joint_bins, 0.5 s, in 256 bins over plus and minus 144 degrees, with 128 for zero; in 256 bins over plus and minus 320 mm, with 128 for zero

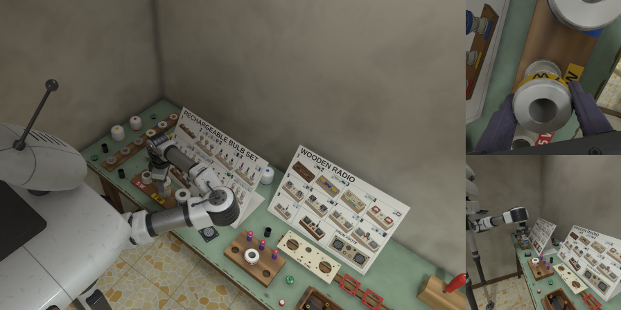R joints 50 106 -90 132 -78 80 140, 579 106 79, 0 0 -100, -85 -52 0, 53. Torso joints 632. Base. Camera 35 -566 1199, 56 37 -74, 62 -78 7

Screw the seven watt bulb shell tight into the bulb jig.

128 128 128 128 128 128 128 156 128 128 128 128
